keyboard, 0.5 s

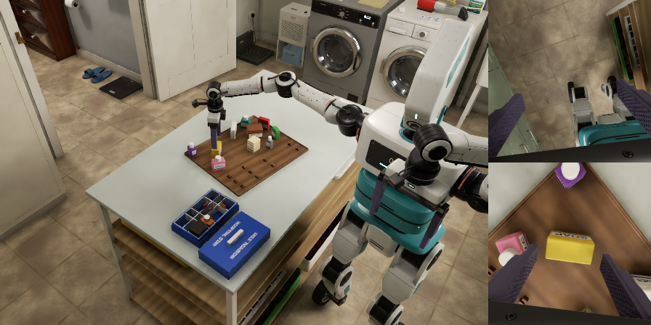R -111 1164 1474, 0 100 0, 11 0 99, 87. L 387 776 654, 0 100 0, -67 0 74, 128. Base. Camera 1259, 1 66 75, 100 -1 0

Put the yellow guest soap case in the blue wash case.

R> f36
